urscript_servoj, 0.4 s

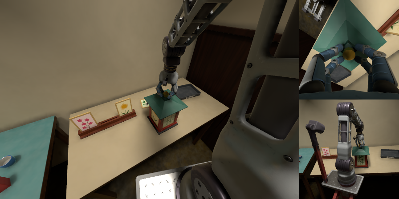R joints -1 12 121 0 46 -59, 707 11 1030, 1 0 -100, 50 87 1, 27, tips 18 -21 146, 18 22 146, -18 21 146, -18 -21 146. Torso joints 427. Base. Head -9 43. Camera 286 177 1402, 72 -12 -69, -16 -99 0
servoj([-0.0226, 0.2176, 2.1125, 0.0054, 0.8049, -1.0306])
rq_move(200)
set_thumb([0.018, -0.021, 0.146])
set_index([0.018, 0.022, 0.146])
set_middle([-0.018, 0.021, 0.146])
set_ring([-0.018, -0.021, 0.146])
set_torso([0.427])
set_base([0.000, 0.000, 0.0000])
set_head([-0.1639, 0.7551])

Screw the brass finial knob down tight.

servoj([-0.0246, 0.2181, 2.1114, -0.0001, 0.8075, -2.0322])
rq_move(202)
set_thumb([0.018, -0.020, 0.146])
set_index([0.018, 0.021, 0.146])
set_middle([-0.018, 0.020, 0.146])
set_ring([-0.018, -0.020, 0.146])
set_base([0.000, 0.000, -0.0001])
